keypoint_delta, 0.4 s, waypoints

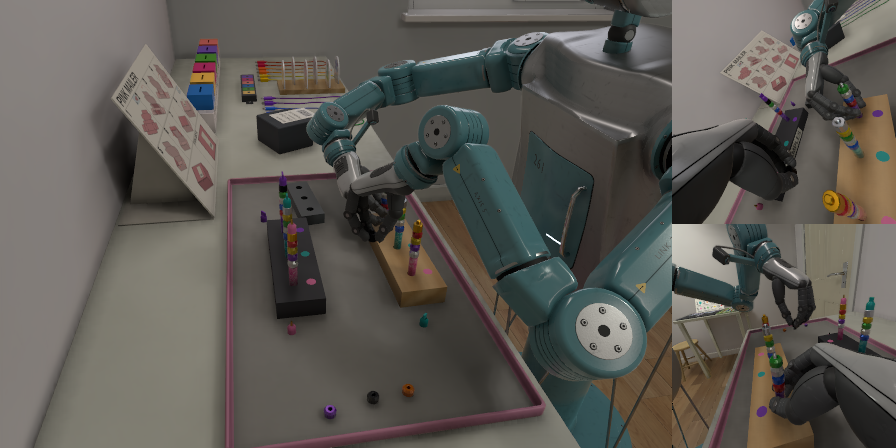R 106 483 803, 71 67 -23, -31 1 -95, 7, tips 15 36 123, 23 57 125, 6 60 125. L 72 427 649, 0 100 0, 87 0 -49, 5, tips 15 -37 123, 24 -57 125, 6 -57 124. Base. Camera 547, 1 54 84, 100 -3 0

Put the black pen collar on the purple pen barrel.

R500500500498500494502500507t502520493i498490497m499489495 L521453587496499502505499497t502484494i498509497m500508497
